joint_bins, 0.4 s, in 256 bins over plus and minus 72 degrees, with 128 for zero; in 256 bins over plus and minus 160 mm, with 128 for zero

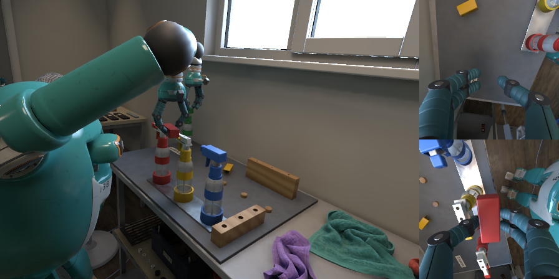R joints 132 30 -79 93 -57 88 71, 331 84 290, -2 -1 -100, -95 -32 2, 25, tips 0 -21 145, 12 21 147, -12 21 146. L joints 108 90 -74 91 -71 106 -115, 439 402 305, 0 0 -100, -79 -61 0, 26, tips 0 22 145, 12 -21 146, -12 -21 146. Torso joints 473. Base. Camera 292 -700 510, 20 93 -31, 98 -19 8

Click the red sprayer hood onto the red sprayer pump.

138 94 132 90 130 134 118 21 128 128 128 128 128 128 128 128 128 128 128 128 128 128 128 128 52 128 128 128 128 128 128 128 128 128 128 128 128 128
